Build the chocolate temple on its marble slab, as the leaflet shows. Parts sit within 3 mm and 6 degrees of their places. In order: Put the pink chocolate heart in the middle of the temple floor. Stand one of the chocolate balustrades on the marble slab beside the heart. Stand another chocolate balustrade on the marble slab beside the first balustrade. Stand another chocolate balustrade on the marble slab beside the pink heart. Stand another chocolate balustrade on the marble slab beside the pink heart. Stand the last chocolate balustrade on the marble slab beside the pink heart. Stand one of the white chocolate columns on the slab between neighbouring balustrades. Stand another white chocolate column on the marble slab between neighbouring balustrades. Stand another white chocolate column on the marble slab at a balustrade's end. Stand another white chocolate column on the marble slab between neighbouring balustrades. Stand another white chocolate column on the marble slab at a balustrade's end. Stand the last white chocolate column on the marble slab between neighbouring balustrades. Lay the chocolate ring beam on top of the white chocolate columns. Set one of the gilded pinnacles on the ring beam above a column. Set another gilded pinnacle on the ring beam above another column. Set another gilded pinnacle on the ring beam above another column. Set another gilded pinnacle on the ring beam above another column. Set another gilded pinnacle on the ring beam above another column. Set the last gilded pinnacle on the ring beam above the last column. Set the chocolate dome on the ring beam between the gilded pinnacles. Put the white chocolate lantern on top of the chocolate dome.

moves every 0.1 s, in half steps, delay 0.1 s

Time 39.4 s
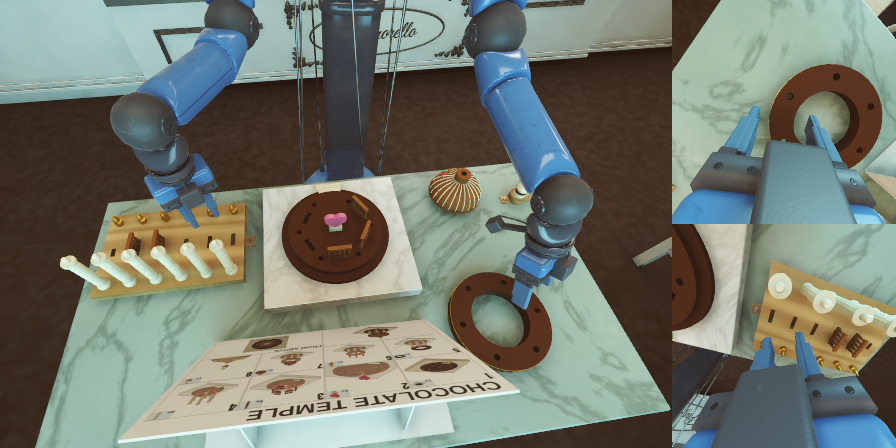C558 R430633342500600500416501446032e447581420 L596652312521594473421500439066e569575404

R421504495498536501500
R421512492498536501500
R421522492500536500500
R424540493500534500500
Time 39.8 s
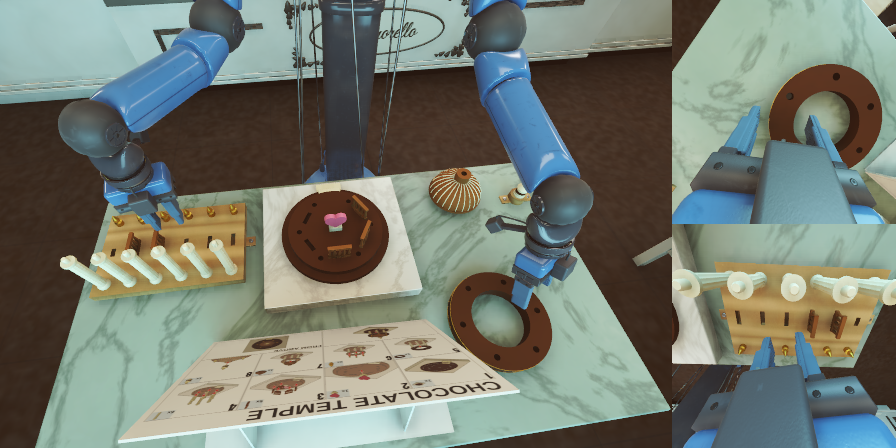C558 R412636341501600500404501472032e440578415 L596652312521594473421500439066e569575404

R434560495501528502500
R456568497500518503500
R482566500498508501500
R497552500
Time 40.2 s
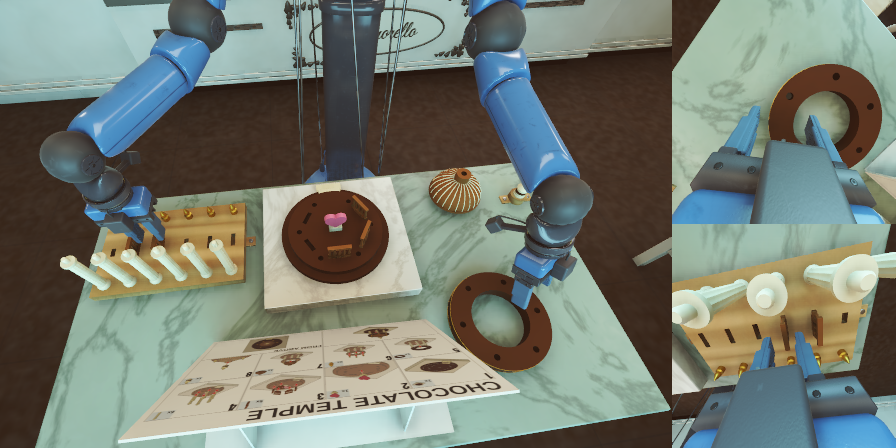C558 R402652340501600501401501487032e435575411 L595652312521594473421500439066e569575404

R501534502
R500516500
hold
R500500500
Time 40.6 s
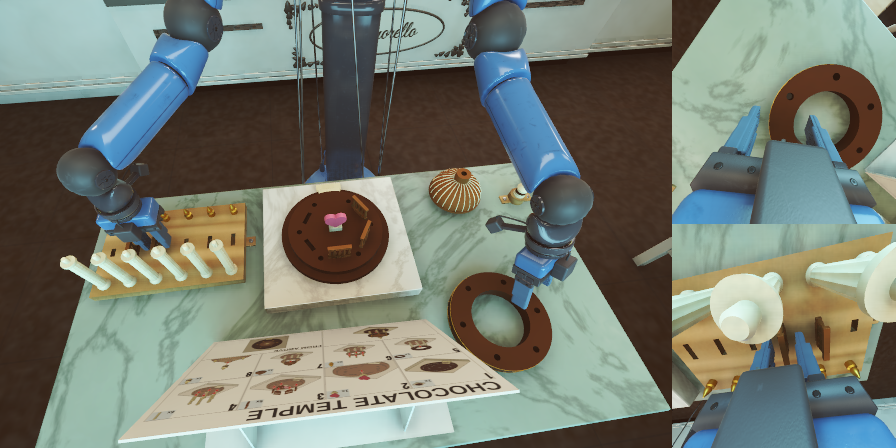C558 R402655340500600500401500486032e435574409 L596652312521594473421500439066e569575404

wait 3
R501500502500500500488
R501500502500500500474
hold
hold
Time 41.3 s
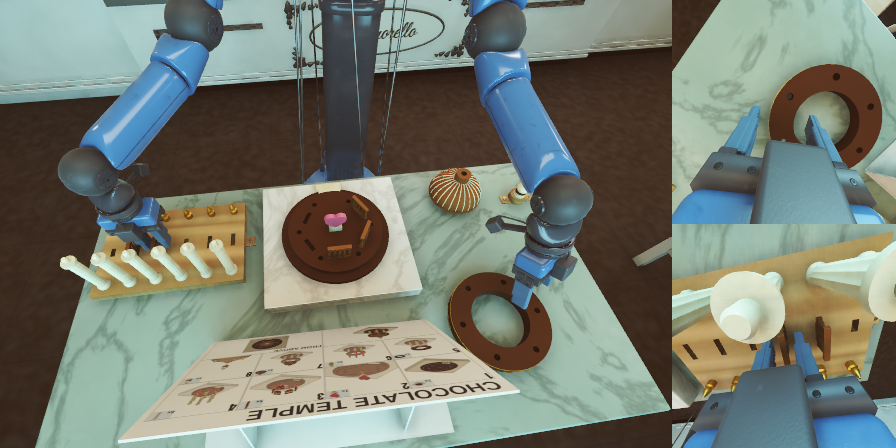C558 R402655340500600500401500486015e435575410 L596652312521594473421500439066e569575404

hold
hold
hold
R500496500
R500486500
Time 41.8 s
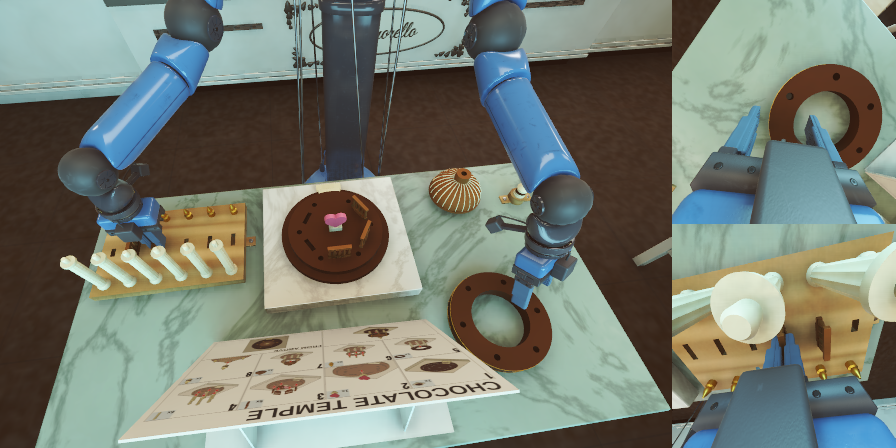C558 R402655340500600500401500486007e435575410 L596652312521594473421500439066e569575404

R504472502
R521458503500498500500
R543450509500492500500
R571456514500486500500
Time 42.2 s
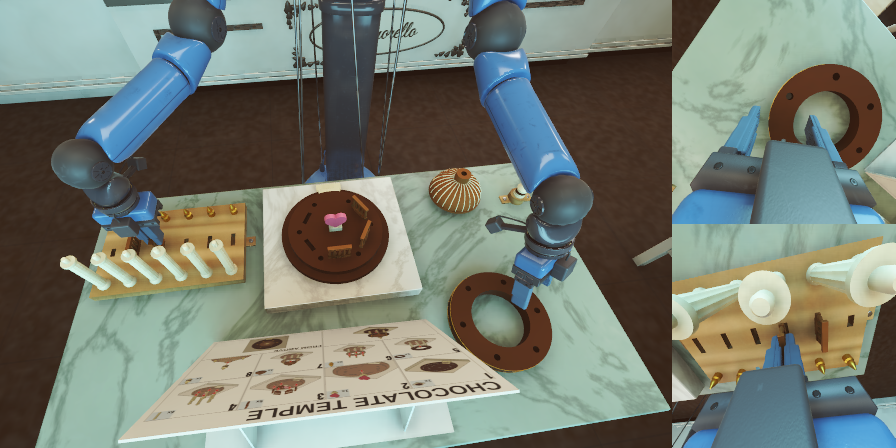C558 R405648340500600500401500485007e438577414 L595652312521594473421500439066e569575404

R595468518500484500500
R606478519500482500500
R608482515502480499500
R609482509502480499500
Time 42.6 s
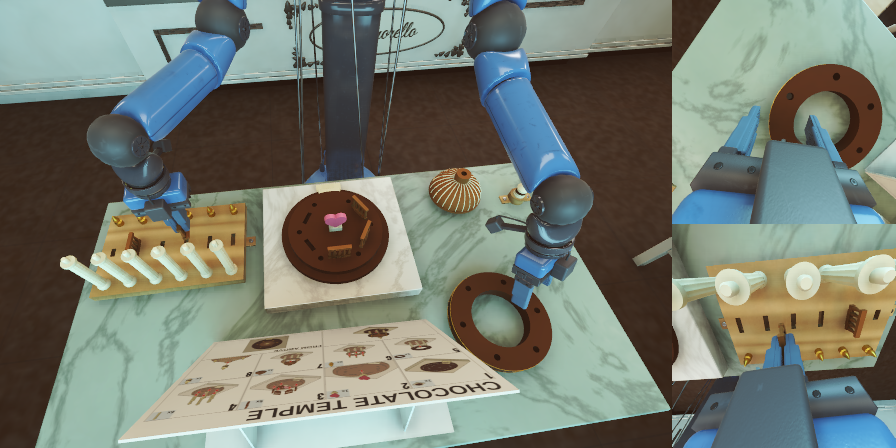C558 R426641344499600500404499472007e447582422 L596652312521594473421500439066e569575404

R609482504502480499500
R610484498502480499500
R607484492500480500500
R608482484500480500500
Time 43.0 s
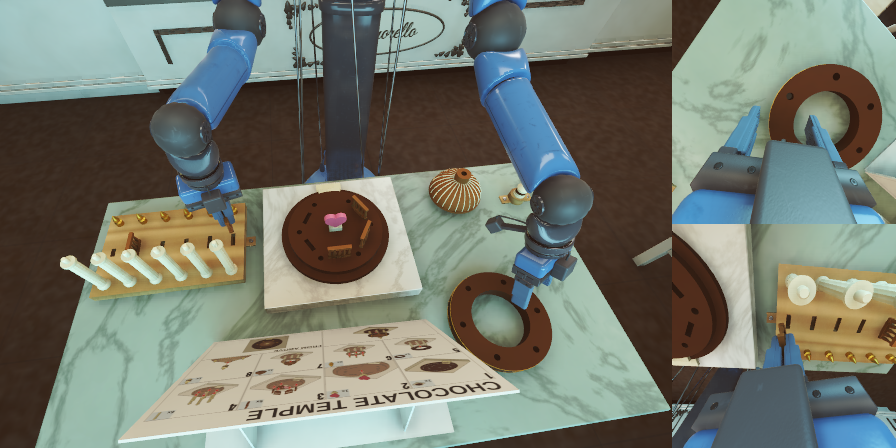C558 R449637345499600500409499458007e453582424 L595652312521594473421500439066e569575404

R607482479500480497500
R606484475500482497500
R601488472500482500500
R589504473500484500500
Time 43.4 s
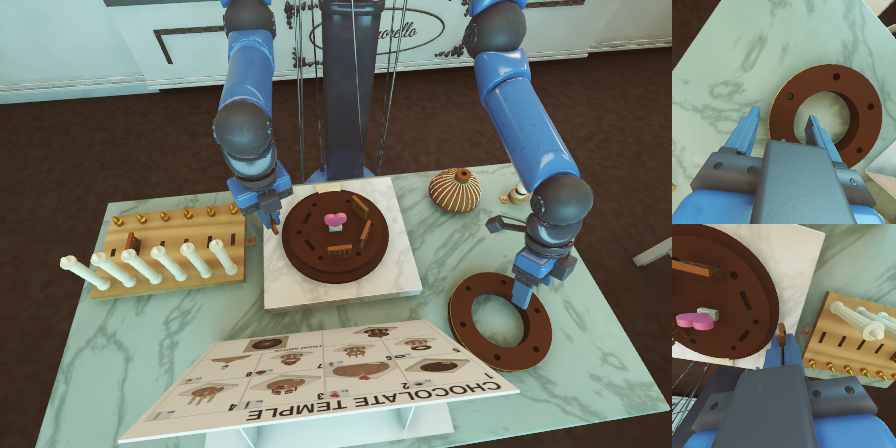C558 R473634340499600500416500446007e460580417 L596652312521594473421500439066e569575404

R572520480500486497500
R540526488
R513526497
R501516502
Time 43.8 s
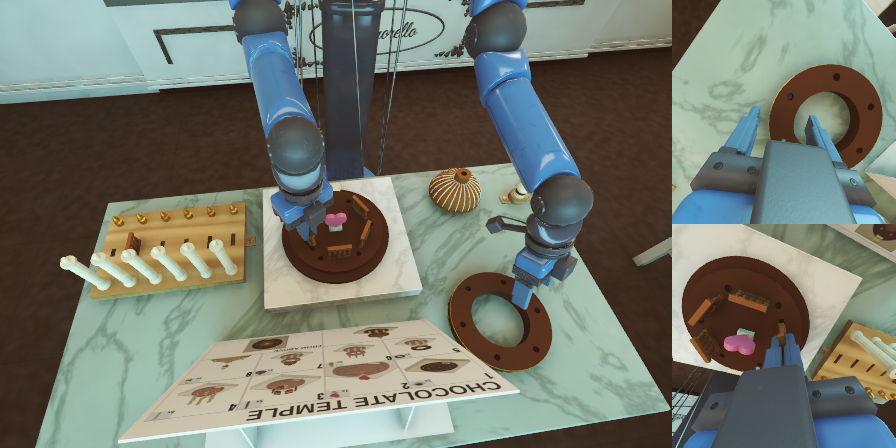C558 R485638336500600501421500439007e464578413 L596652312521594473421500439066e569575404

R498506501
hold
hold
hold
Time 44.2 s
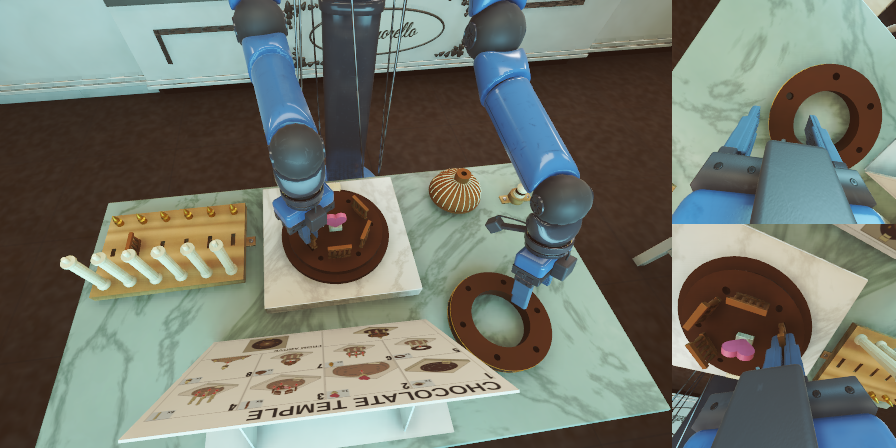C558 R485639336500600500421500439007e464578413 L595652312521594473421500439066e569575404

R498506501
R498514501
R498518501501500502500
R498518501
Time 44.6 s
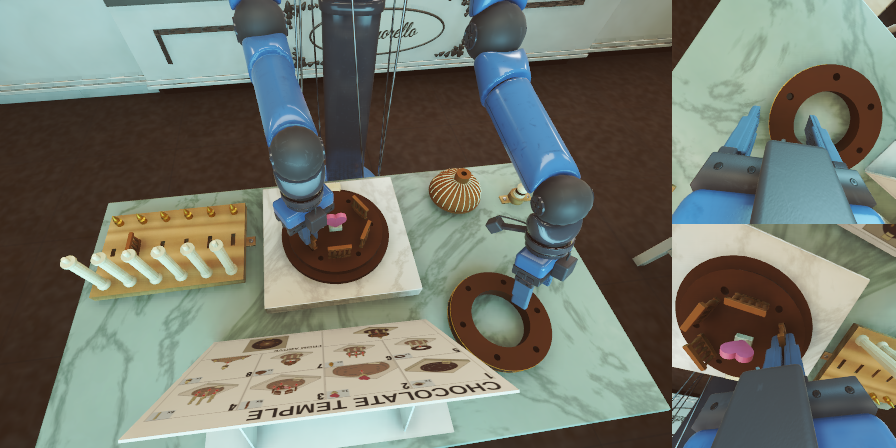C558 R485641336500600500421500439007e464577413 L596652312521594473421500439066e569575404

R500514500
R500512500
R500508500
hold
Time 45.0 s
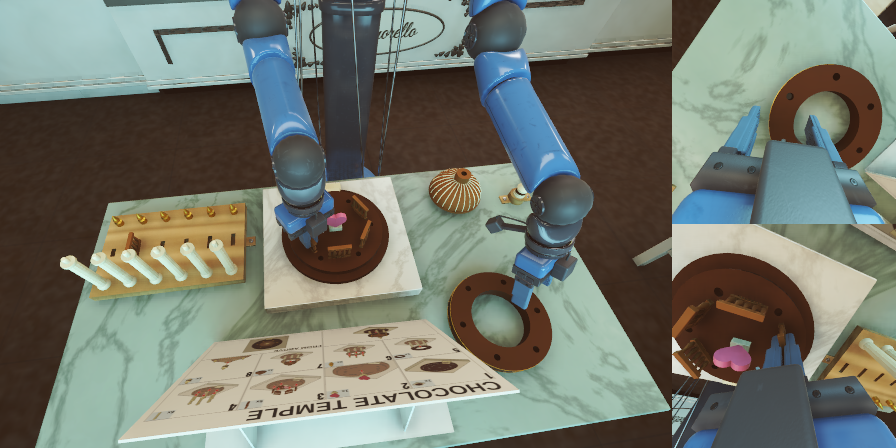C558 R485645336500600501421500439007e464577412 L596652312521594473421500439066e569575404

hold
R498502501500500500525
hold
hold
hold
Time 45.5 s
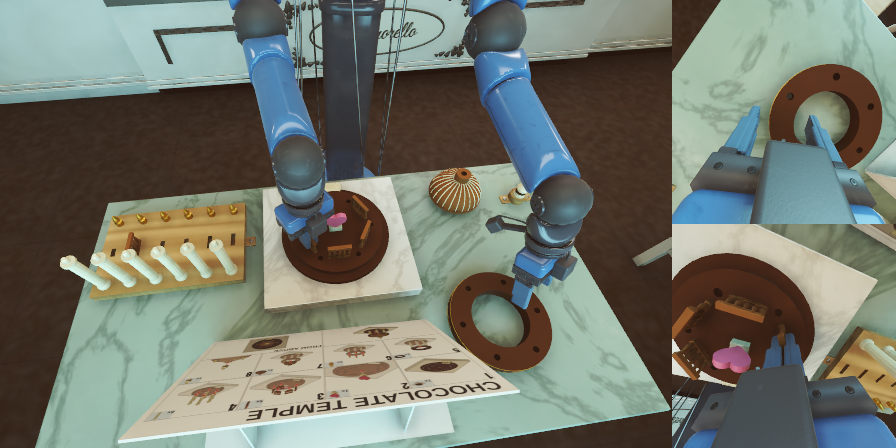C558 R485645336500600500421500439007e464577413 L596652312521594473421500439066e569575404

hold
R500498500
hold
hold
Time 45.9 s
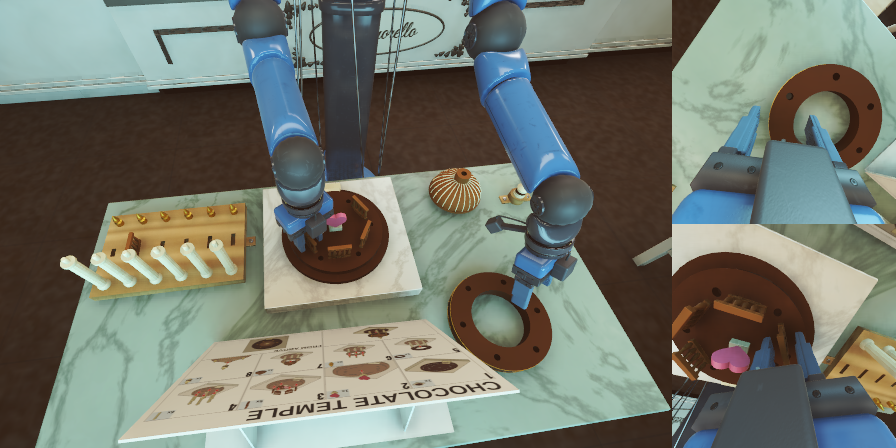C558 R485645336500600501421500439032e464577413 L596652312521594473421500439066e569575404

hold
hold
R500486500
R498472501
R488458505
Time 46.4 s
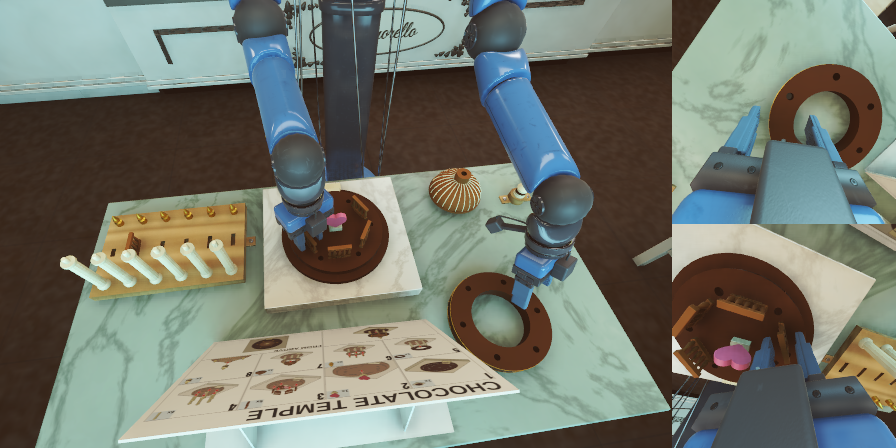C558 R485641337500600501421500439032e463578413 L596652312521594473421500439066e569575404

R475452510500504500500
R447466520500510500500
R418488529500514500500
R400502530500514500500
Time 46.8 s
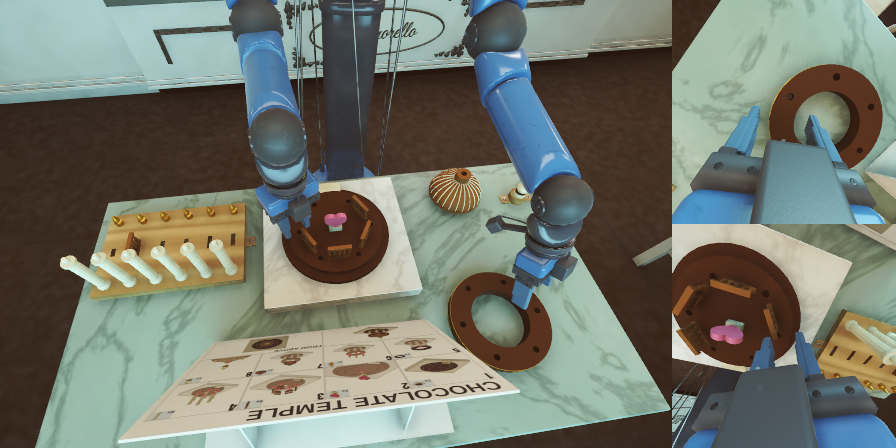C558 R471635341500600500416500445032e459580419 L596652312521594473421500439066e569575404

R397508525500516500500
R395510517501516502500
R394510509501516502500
R394510504501516502500
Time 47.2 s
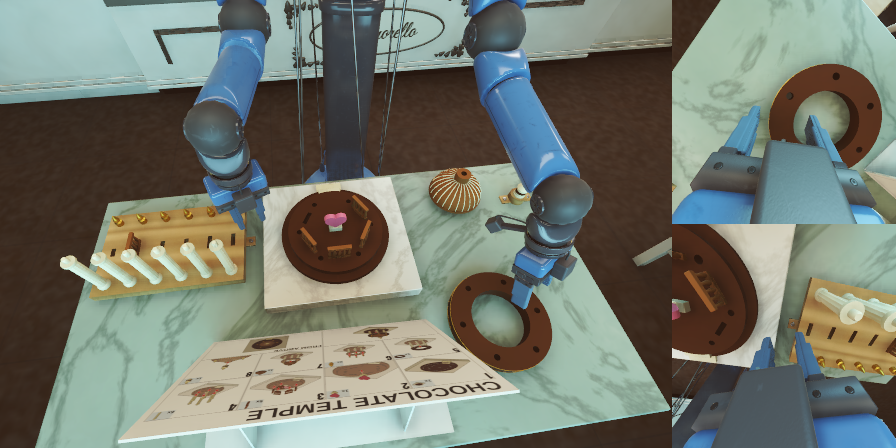C558 R450637344500600500411500455032e453582424 L595652312521594473421500439066e569575404

R396510500500516500500
R394510494498518501500
R394510491500518503500
R395508488500516503500
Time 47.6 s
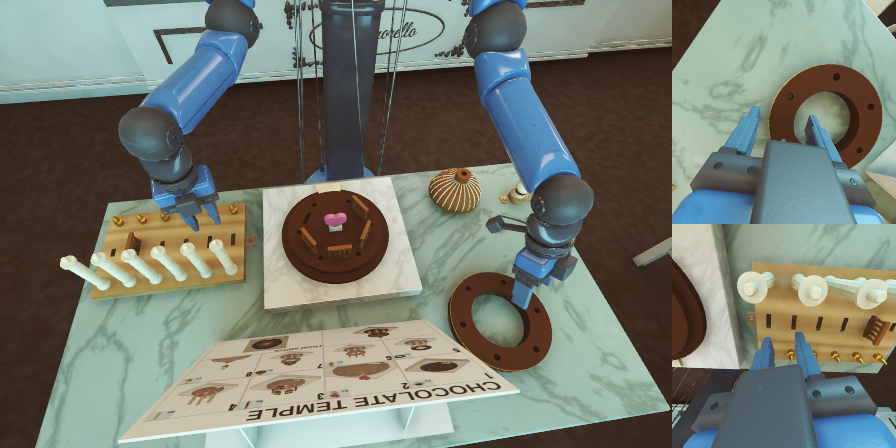C558 R427639343500600500406500467032e446581420 L596652312521594473421500439066e569575404

R393508487498516501500
R395510488500516500500
R396512487500516500500
R400518486498516501500
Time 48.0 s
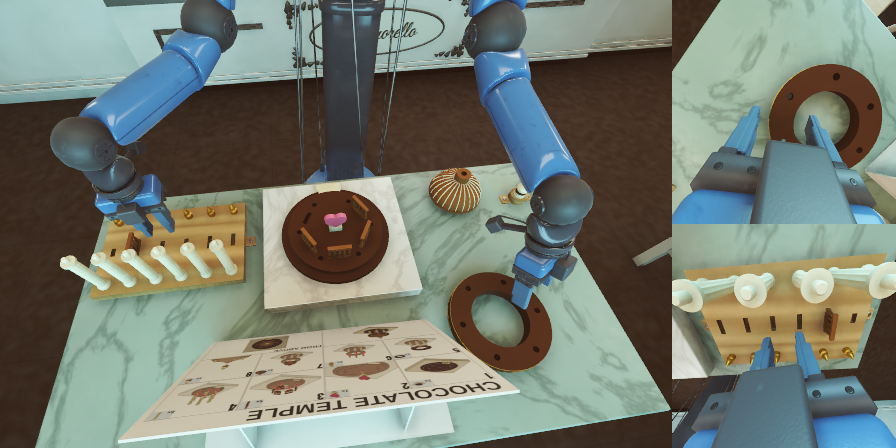C558 R404642340501600500402501478032e437576412 L596652312521594473421500439066e569575404

R407526488500514503500
R437540492500510503500
R468548495498506501500
R490542498
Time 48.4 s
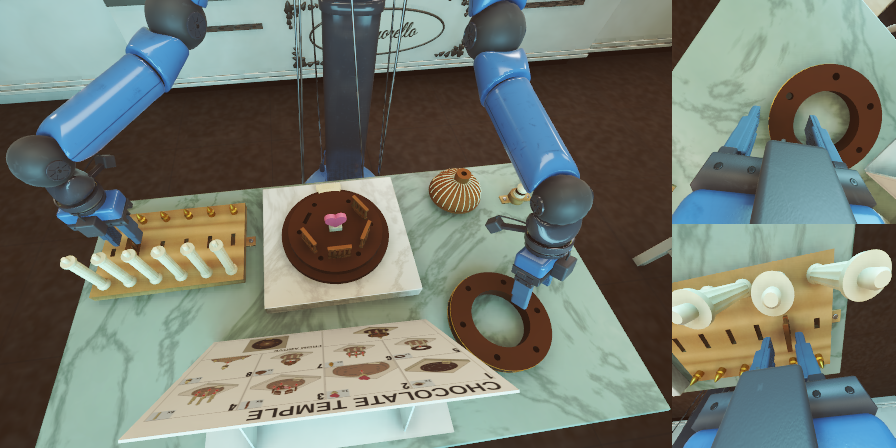C558 R390650338500600500401500487032e428570405 L595652312521594473421500439066e569575404

R499530498
R502516499
R500504500
R500500500
